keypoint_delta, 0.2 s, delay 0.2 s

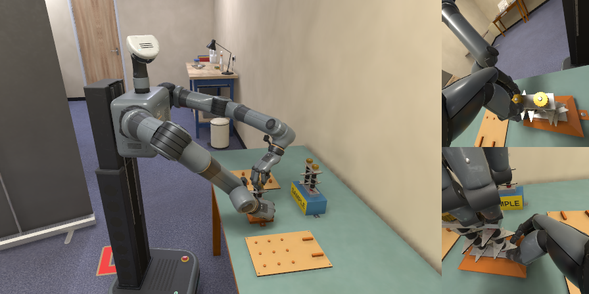R 161 712 958, -9 75 66, 99 13 -2, 6, tips 20 30 124, 25 60 124, 6 44 73, -13 40 65. L 158 600 988, 0 100 -1, 77 1 64, 19, tips 18 -29 123, 25 -66 125, 6 -64 124, -14 -43 56. Base. Camera 754, 0 40 91, 100 0 0

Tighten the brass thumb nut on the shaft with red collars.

R499507500496501499504502499t497501500i500503501m500500500r500500500 L500501499500499512502500493t500503500i500496500m500496500r500500500 B500500500
